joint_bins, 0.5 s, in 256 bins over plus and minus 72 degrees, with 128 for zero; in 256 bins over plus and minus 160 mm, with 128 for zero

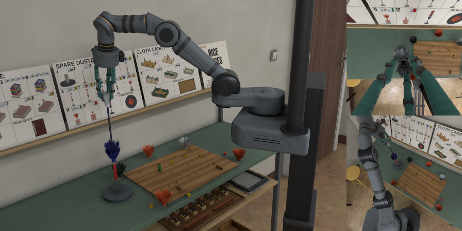R joints -20 2 40 48 -42 99 150, 695 145 496, 22 -14 -97, 29 -94 20, 41. Torso joints 986. Base. Camera -136 1270 888, 40 -85 -35, -91 -41 -4

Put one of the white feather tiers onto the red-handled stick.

128 128 127 132 130 124 130 78 128 128 128 128
